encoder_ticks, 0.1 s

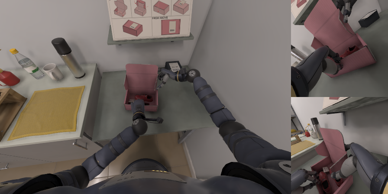R joints 33 27 -27 80 91 -55 -7, 594 -80 182, -18 76 -62, 89 40 23, 84, tips 15 -2 124, 24 96 125, 6 96 125, -10 40 66, -21 39 60. L joints 7 9 -53 105 -44 -67 63, 489 8 65, 46 3 -89, -89 -4 -46, 0, tips 13 -39 123, 24 -51 126, 6 -54 125, -10 -43 55, -22 -42 51. Torso joints 770. Base. Head -3 54. Camera 124 -4 671, 59 -3 -81, -5 -100 0
2420,2353,1746,2961,3088,1418,1972,84,15,-2,124,24,96,125,6,96,125,-10,40,66,-21,39,60,2133,2152,1450,3241,1549,1280,2769,0,13,-39,123,24,-51,126,6,-54,125,-10,-43,55,-22,-42,51,770,0,0,2048,2014,2663

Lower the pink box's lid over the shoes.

2419,2355,1747,2962,3095,1409,1965,91,15,-7,124,24,101,125,6,101,125,-10,41,65,-21,39,60,2132,2152,1449,3241,1545,1281,2770,0,18,-60,115,22,-42,122,5,-44,120,-10,-44,55,-22,-42,51,770,0,0,2048,2013,2663
